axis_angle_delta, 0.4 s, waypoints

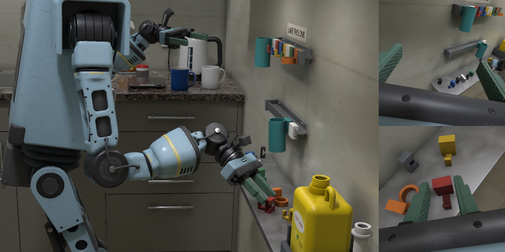R 434 -422 39, 46 -68 -57, -83 -56 1, 35. L 456 264 370, 59 -80 -7, -80 -59 -9, 110. Base. Camera -166 -1626 572, 30 92 -25, 95 -30 2

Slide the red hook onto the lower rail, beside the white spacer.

right position: 0.0 -0.1 -0.1; rotation: 0.38 0.49 0.78 0.1; gripper: 0.0
left position: 0.0 0.0 0.0
base: 0.0 0.0 0.0
